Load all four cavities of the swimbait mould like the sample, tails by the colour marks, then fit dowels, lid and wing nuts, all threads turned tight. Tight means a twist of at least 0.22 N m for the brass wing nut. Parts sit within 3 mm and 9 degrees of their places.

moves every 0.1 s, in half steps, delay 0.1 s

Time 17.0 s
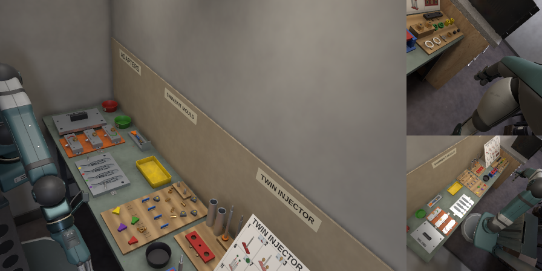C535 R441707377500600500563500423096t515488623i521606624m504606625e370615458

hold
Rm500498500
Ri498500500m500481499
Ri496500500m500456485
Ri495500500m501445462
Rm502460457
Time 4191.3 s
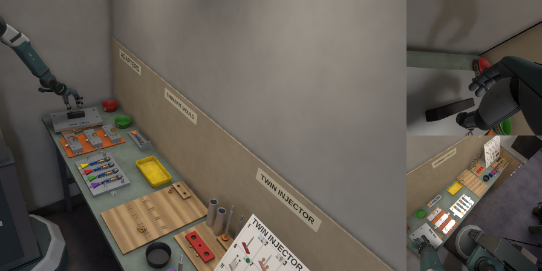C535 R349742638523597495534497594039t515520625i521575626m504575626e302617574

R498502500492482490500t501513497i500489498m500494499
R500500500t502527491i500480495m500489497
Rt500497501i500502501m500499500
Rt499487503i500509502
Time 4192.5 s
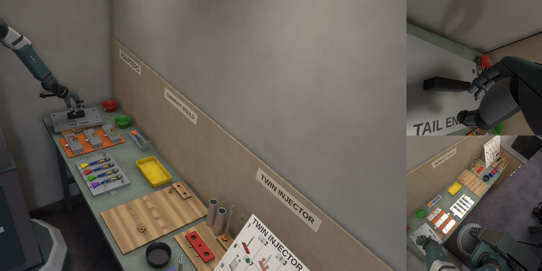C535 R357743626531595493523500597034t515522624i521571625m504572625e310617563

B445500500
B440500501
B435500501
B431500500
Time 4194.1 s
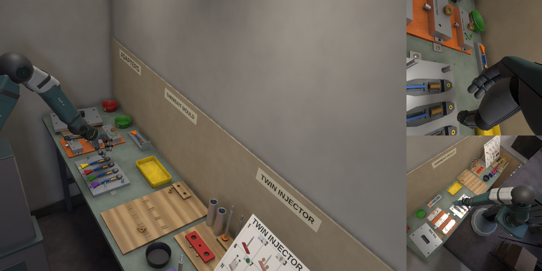C535 R414743546531595493523500597034t515522624i521571625m504572625e368617482

B487500500
hold
hold
hold
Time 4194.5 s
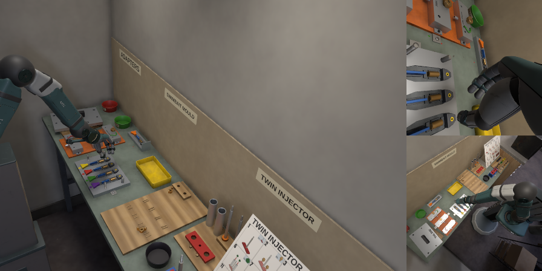C535 R416743543531595493523500597034t515522624i521571625m504572625e370617480

hold
R483498524500494500500
R464496551500488500500
R446498575500482500500
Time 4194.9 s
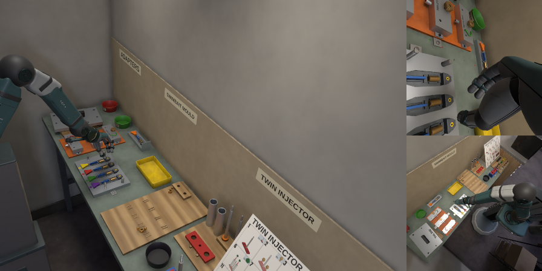C535 R414743546531595494520500598034t515522624i521571625m504572625e369617480

R437498589500478500500
R429500599500478500500
R426500602500478500500
R425500600502480500500
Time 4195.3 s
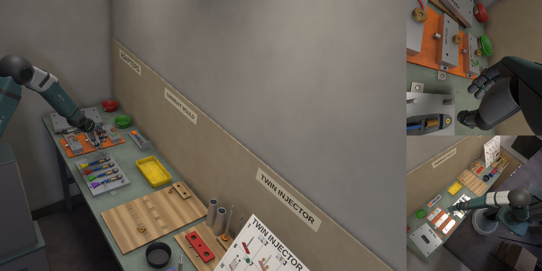C535 R401742565531595498505500600034t515522624i521571625m504572625e365620488

R427500599502480500500
R428500601500482500500
R426498602500482500500
R425498600502484500500
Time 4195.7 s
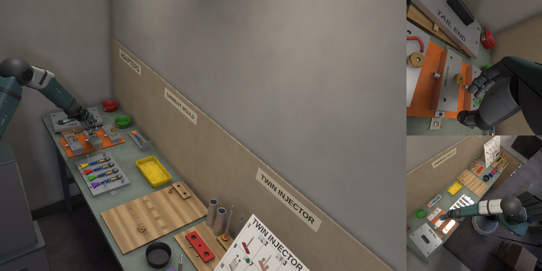C535 R387742587531595502490501600034t515522624i521571625m504572625e359627497

R425498600502484500500
R427500599502486500500
R428500601502486500500
R427500599502486500500
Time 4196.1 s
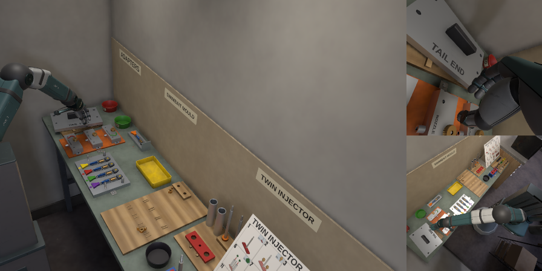C535 R370742611531595507478500597034t515522624i521571625m504572625e352639509

R427500599502488500500
R430500595502488500500
R435502590500490500500
R449508568502492500500
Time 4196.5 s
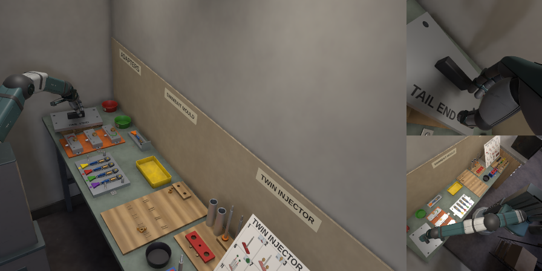C535 R358742629530595509470501595034t515522624i521571625m504572625e348652516

R465512548
R483508524502498500500
hold
hold
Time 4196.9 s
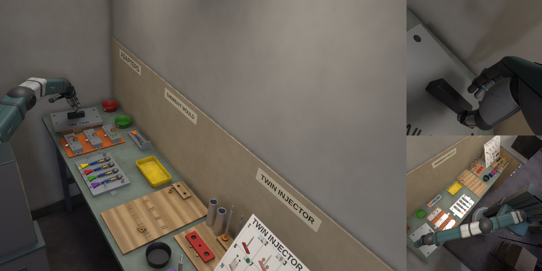C535 R352744637530595510467500594034t515522624i521571625m504572625e344667521

hold
R494522499
R487544499500498500500
R487552499
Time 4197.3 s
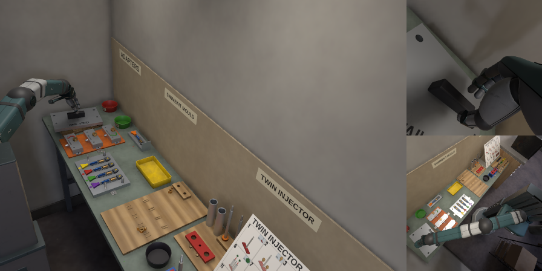C535 R351747637530595510467500594034t515522624i521571625m504572625e344668522

R494544499
R498526500
hold
hold
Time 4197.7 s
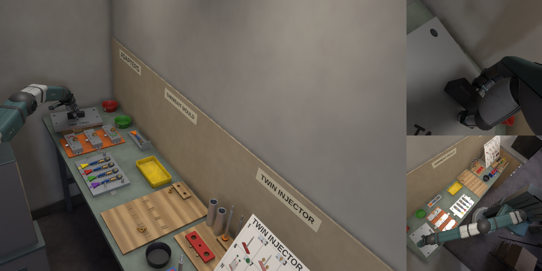C535 R350755637530595511466500594034t515522624i521571625m504572625e344673523

Rt500506500i500496500m500495500
hold
Rt500505500i500495500m500495500
Rt500504500i500495500m500495500
Rt500504500i500495500m500495500
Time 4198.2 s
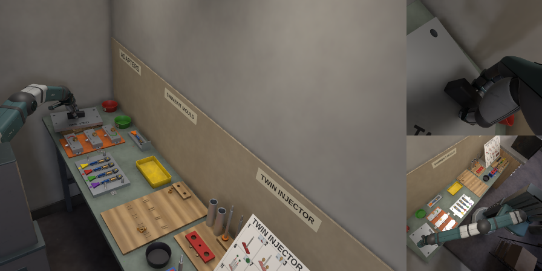C535 R350755637530595511466500594023t515528624i521566625m504566625e344673523

Rt500504500i500495500m500495500
Rt500504500i500495500m501500500
Rt500499500i500495500
hold
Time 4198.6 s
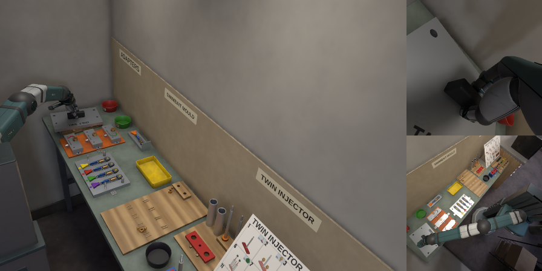C535 R350754637530595511466500594016t515531625i521561626m504564626e344673523

Rt502518494i500490496m500493498
Rt504535485i499480490m500487495
Rt506545476i498472485m500484493
hold
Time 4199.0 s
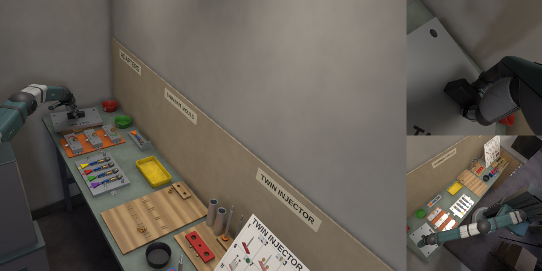C535 R350755637530595511466500594012t515533624i521559625m505561625e344673523

Rt507542476
Ri498473486
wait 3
R500496500
R500494500
R502490500
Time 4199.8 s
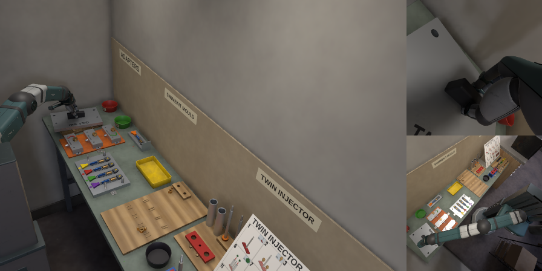C535 R350755637530595511466500594012t515533624i521559625m504562625e344673522

R502488500
R502486500
R502484500
R502480500
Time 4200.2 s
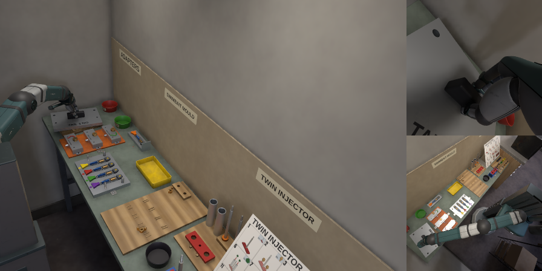C535 R350754637530595510466501594012t515534624i521559625m504561625e344673522

R500476500
R500472500
R500468498t503541477i499471484
R500452498
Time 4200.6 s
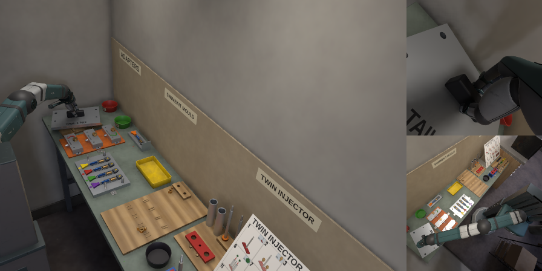C535 R350752637530595510466500594011t519534624i520560625m504560625e344671522

R497446497
R497446497
R497454497
R500456498
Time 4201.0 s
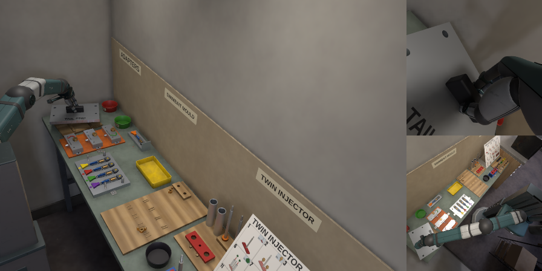C535 R350744637530595511466500594011t519534624i521560625m504560625e344666521

R500462498t500541477
R500472498
hold
hold
